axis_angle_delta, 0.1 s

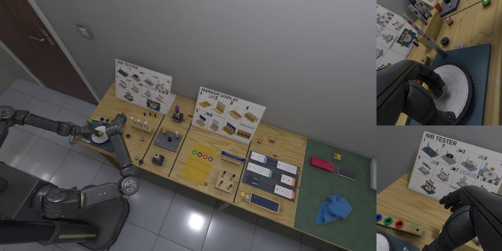R 569 -158 221, 0 47 -88, 100 -1 0, 81, tips 13 -10 103, 18 89 104, 3 90 105, -11 90 102, -24 88 86. L 472 12 66, 0 0 -100, -72 69 0, 38, tips 12 -12 105, 20 -67 105, 7 -58 104, -8 -34 55, -18 -33 50. Base. Camera 165 -775 1382, 41 16 -90, 36 -93 0

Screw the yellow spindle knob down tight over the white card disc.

right position: 0.2 0.1 -0.1; rotation: -0.46 0.88 0.12 0.1
left position: 1.8 1.9 -0.2; rotation: 0.24 0.25 0.94 0.7; gripper: 3.9; thumb: 0.0 0.1 0.0; index: 0.0 -0.1 0.0; middle: -0.2 -0.3 0.1; ring: 0.0 0.0 0.0; little: 0.0 0.0 0.0
base: 0.0 0.0 0.0
